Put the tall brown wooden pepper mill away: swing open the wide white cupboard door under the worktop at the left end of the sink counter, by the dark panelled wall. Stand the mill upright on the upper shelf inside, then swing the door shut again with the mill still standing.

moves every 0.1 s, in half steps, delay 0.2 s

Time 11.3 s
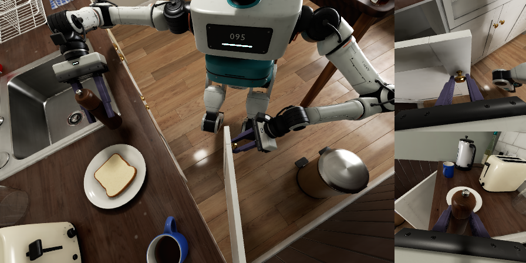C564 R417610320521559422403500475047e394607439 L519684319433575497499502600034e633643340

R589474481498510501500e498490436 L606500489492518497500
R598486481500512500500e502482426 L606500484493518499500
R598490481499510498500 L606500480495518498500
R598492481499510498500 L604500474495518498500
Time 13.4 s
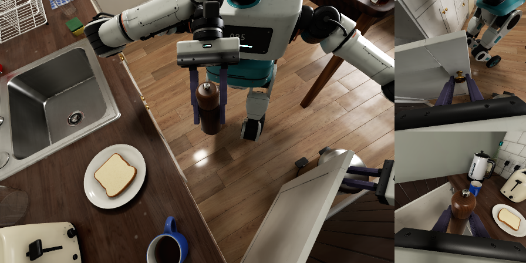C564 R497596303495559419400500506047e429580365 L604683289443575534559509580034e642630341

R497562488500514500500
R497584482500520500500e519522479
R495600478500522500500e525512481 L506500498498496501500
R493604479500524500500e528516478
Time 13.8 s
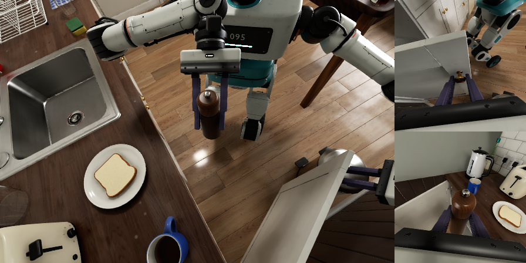C564 R496604302491559420401500512047e430583363 L604683289443575533559509581034e642630341

R494604481500524500500e535530470
R496606480502524499500e540530471
R496604480500522500500e543524474
R494604481500522500500e543536474
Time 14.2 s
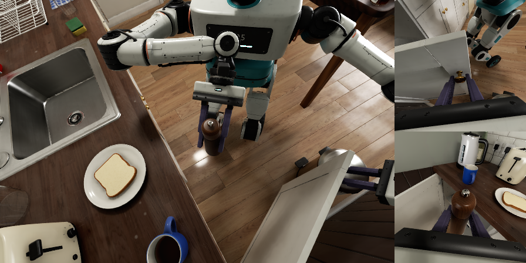C564 R495627297476558422404500529047e436588358 L604683289443575533559509580034e642630341

R494606481500524500500e545548473
R496606480502524499500e555538475
R496604480500522500500e556538479
R494602481500522500500
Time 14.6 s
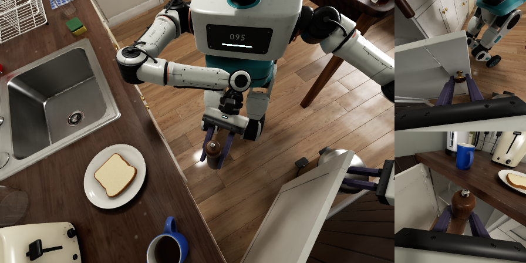C564 R494647293464559427410500544047e446596352 L604684289443575533559509580034e642630341

R495604483502522499500
R492604482502522499500
R484600476500522500500
R471596471499520498500
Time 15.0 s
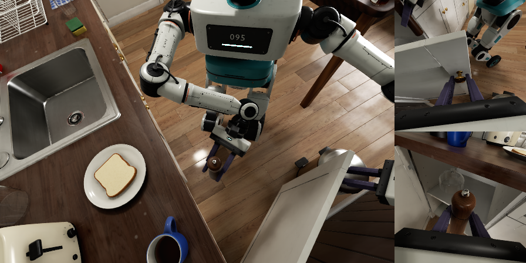C564 R492670288451558435420500560047e458607348 L604684289443575533559509580034e642630341

R454584467499516498500
R438572465499514498500
R426554461500510500500
R419540462500506500500
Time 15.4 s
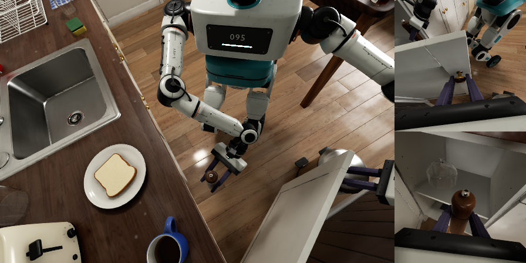C564 R486694281441558445432500573047e465622348 L604684289443575533559509580034e642630341

R415528461502504499500
R416522463
R416518465499502498500
R422518467499504498500
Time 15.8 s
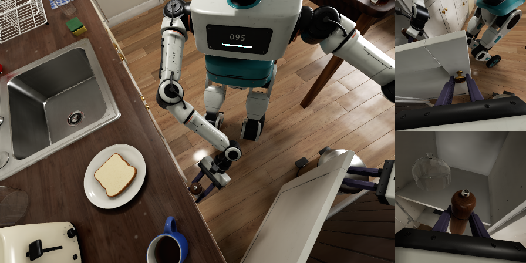C564 R469704273437558449437500577047e461628349 L604684289443575533559509580034e642630341

R426520468
R429520469
R434522471498502501500
R443526476
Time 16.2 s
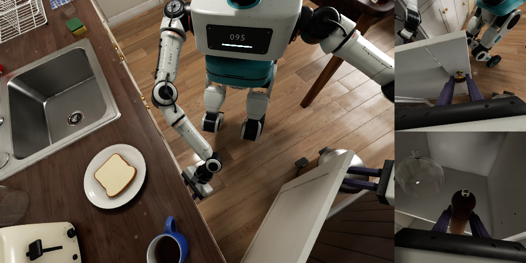C564 R451709265436559450438500579047e456631351 L604684289443575533559509580034e642630341

R463532485
R484534492
R497526497
R500514500
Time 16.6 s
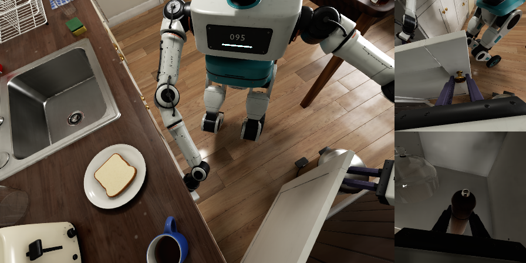C564 R439715260436559451439500580047e457636353 L604684289443575533559509580034e642630341

hold
R502502499
hold
hold
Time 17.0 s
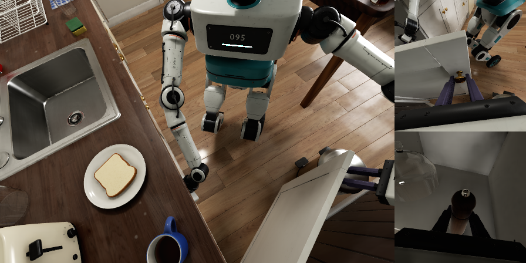C564 R438719260436558451439500579047e460640353 L604684289443575533559509580034e642630341

R503502501500500500540
hold
hold
hold
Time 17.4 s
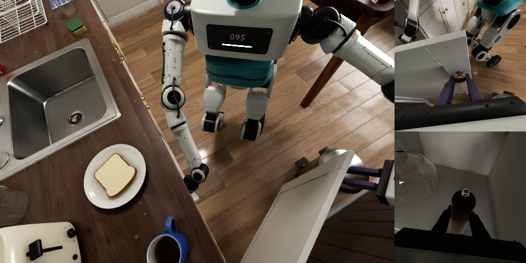C564 R438719260435558451439500579047e461640353 L604684289443575533559509580034e642630341

hold
hold
R501498502
R513496510
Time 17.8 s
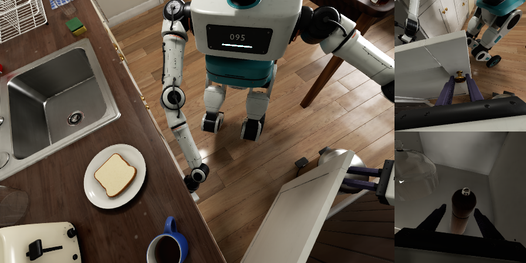C564 R438719260436559451439500579087e461640353 L604684289443575533559509580034e642630341

R529492523
R550486538
R564484551e486470493
R570484564
